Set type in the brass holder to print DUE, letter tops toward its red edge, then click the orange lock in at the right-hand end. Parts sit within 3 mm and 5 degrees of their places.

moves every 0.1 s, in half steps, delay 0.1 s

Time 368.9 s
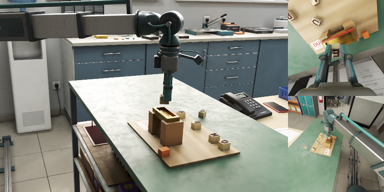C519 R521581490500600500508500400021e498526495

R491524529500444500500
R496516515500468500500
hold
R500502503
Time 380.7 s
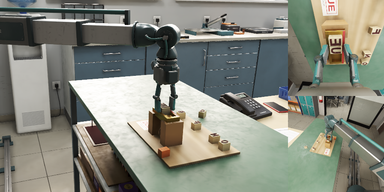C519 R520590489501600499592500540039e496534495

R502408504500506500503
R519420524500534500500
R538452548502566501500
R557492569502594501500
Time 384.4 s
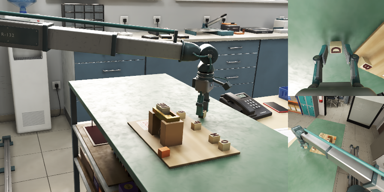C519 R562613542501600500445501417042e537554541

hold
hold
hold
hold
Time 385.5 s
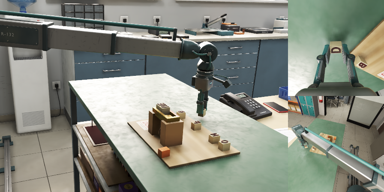C519 R561608539501600500455501411029e535548537

R442410417500396500500
R438410412499388502500
R435412409499384502500
R437416408499382502500
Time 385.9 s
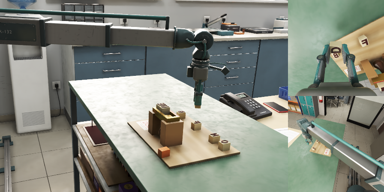C519 R553596528501600501501501400029e528539529

R437420408500382500500
R437424408500382500500
R437430408500382500500
R435436406498382499500
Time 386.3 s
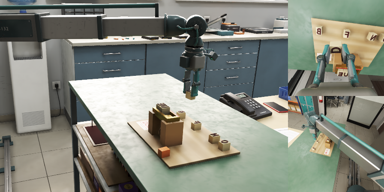C519 R544583513500600501560500420029e519528516

R435442406498382499500
R437450408500382500500
R437464408499382502500
R437490410499384502500
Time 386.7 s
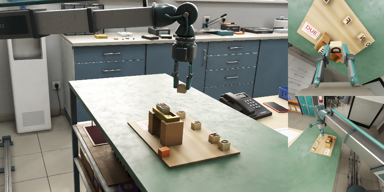C519 R532573497500600501598500479029e507518500

R440518416500392500500
R455552436500418500500
R473576461500448500500
R487574481498474499500
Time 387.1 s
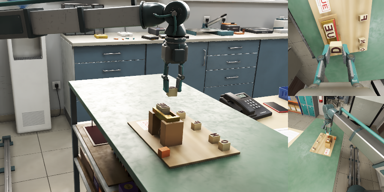C519 R524576484500600501595500532029e500523490

R495560493
R498534499
hold
R500506500
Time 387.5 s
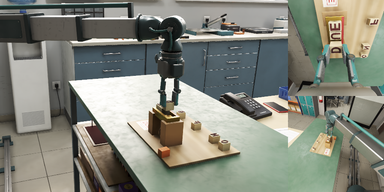C519 R523584483500600500592500539029e499529490

hold
hold
R499504502
R499508504499500502500
R499510504
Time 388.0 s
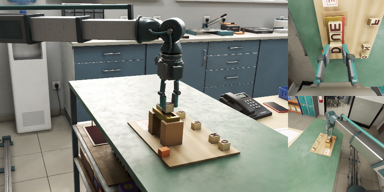C519 R523586483500600500592500539029e499530490

R499510504
R500510503
R499512502
R499516502
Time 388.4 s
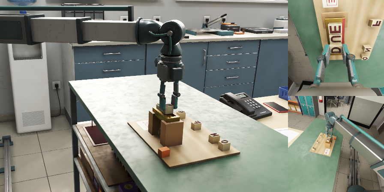C519 R523587484500600499592500539029e499531491

R499518502
R500518503
R499516504
hold
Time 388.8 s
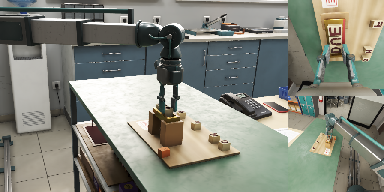C519 R523590484500600499592500539029e499533491

hold
hold
R500504500500500500510
hold
hold
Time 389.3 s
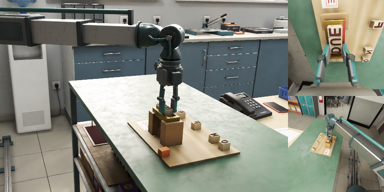C519 R522590484500600499592500539029e499534491

hold
hold
hold
R500486500
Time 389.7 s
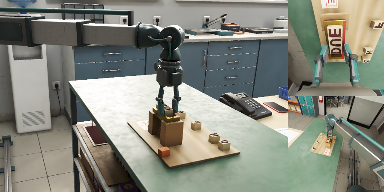C519 R522591484500600499592500539039e499534491

R500470500
R500438497
R497416487500500500503
R495428456500496500500
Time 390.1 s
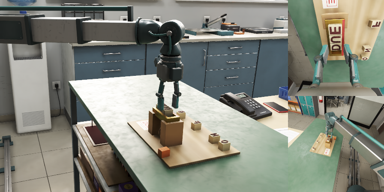C519 R522585484500600499592500539039e499531491

R489458423502490501500
R487508400502486501500
R486546392502486501500
R487574398500486500500
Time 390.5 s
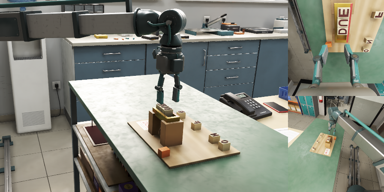C519 R521579473500600500590500544042e498524483

R486588405500488500500
R489594423
R493590447500494500500
R496576471
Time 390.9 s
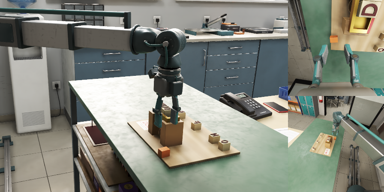C519 R519593458500600500587500549042e497534469

R499556486
R500532494
hold
hold
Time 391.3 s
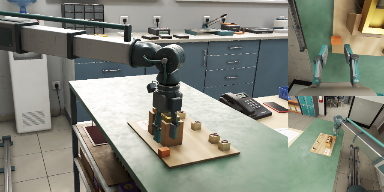C519 R519601456500600500586500550042e497543466

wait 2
R500508500
R500516500
R500528500
R500536500
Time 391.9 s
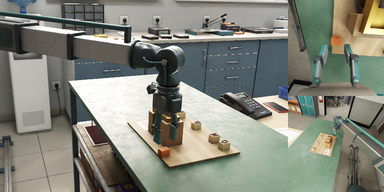C519 R519603456500600500586500550042e497545466

R500538500
R500536500
R500528500
R500520500
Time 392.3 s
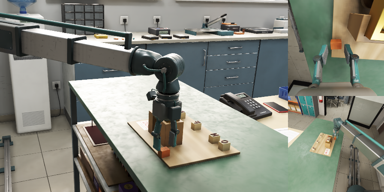C519 R519608456500600500587500550042e497550466

hold
hold
R500502500
R500502500498500499474
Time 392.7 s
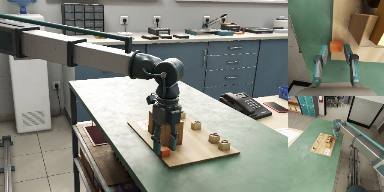C519 R519611456500600500587500550042e497552466

hold
hold
hold
hold
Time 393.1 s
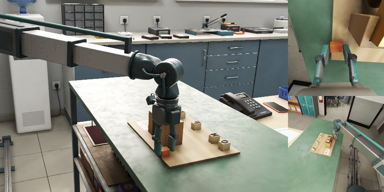C519 R519611456500600499587500550030e496552466

hold
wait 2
R500486500
R502468501
R502436504
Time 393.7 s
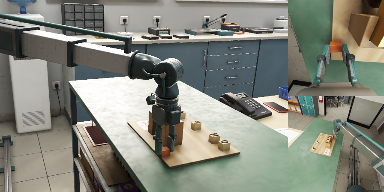C519 R519611456500600499587500550029e496552466

R502410510502502501500
R505390519502504501500
R510382535502506501500
R515394560500510500500
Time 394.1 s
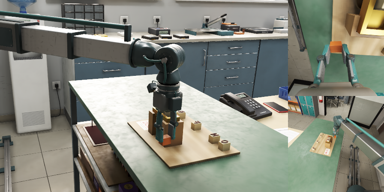C519 R520599457500600500587500549029e497541467

R523414582500512500500
R525448594500514500500
R526478593500514500500
R521502575500512500500
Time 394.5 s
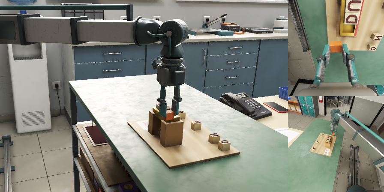C519 R523583470500600500590500543029e500528480

R514514551
R507514526
hold
R502504504
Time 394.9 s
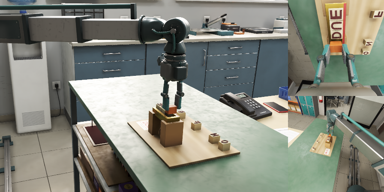C519 R525585478500600499592500540029e501529485

hold
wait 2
R499502502
R499506502
R500508503
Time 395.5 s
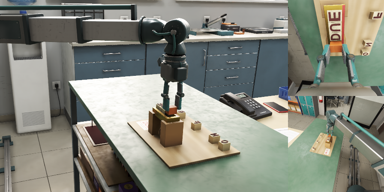C519 R525585478500600500592500540029e501530485

R500510503
R499510502
R500512500
R500514500
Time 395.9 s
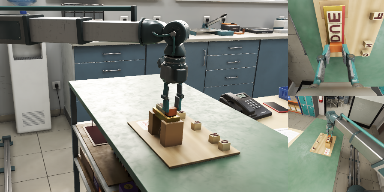C519 R525587478500600500592500540029e501531486

R500518500
R500518500
R500516500
hold
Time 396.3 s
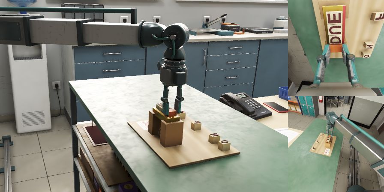C519 R525589478500600500592500540029e501533486

R500506500
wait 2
R500508500
R500512500
R500518500
R500520500
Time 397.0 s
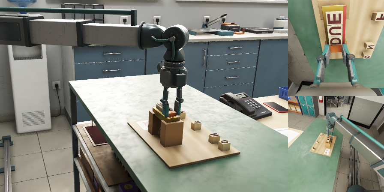C519 R525590478500600500592500540029e501534486

R500522500
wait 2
R500514500
R500508500
R500504500
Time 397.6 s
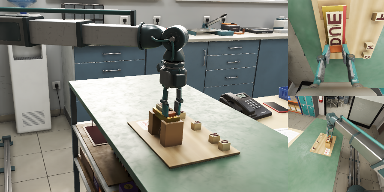C519 R525590479500600500592500540029e501534486

R500500500
R500498500
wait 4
R500498500500502500516
hold
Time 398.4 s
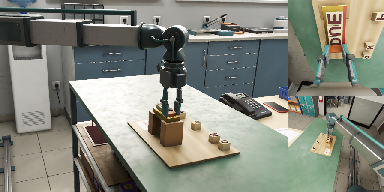C519 R525590479500600500592500540029e501534486

hold
hold
hold
R500500500
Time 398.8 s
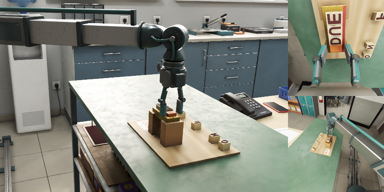C519 R525590478500600500592500539045e501534486

R500492500
R500480500
R501456498500500500525
R501428496
R505402488
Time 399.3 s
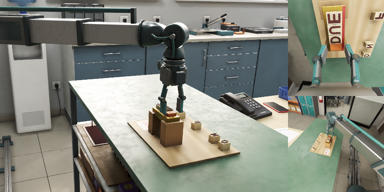C519 R525586478500600500592500539045e501529486

R508386478
R513386469
R515394463
R516416466
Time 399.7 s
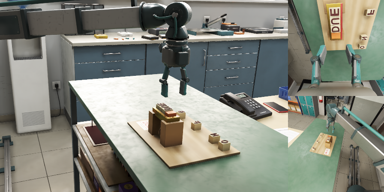C519 R526569475501600500592500539061e503514482

R512444471
R507470480
hold
hold
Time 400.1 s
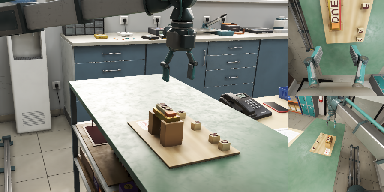C519 R528560471500600500592500539070e505507479

hold
hold
hold
hold
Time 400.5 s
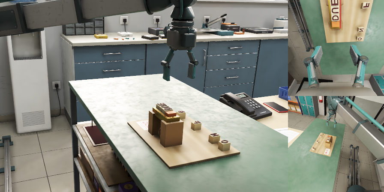C519 R528560470500600500592500539070e505507479

hold
hold
hold
hold
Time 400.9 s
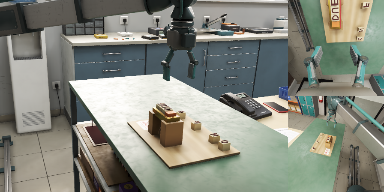C519 R528560470500600500592500539070e505507479

done
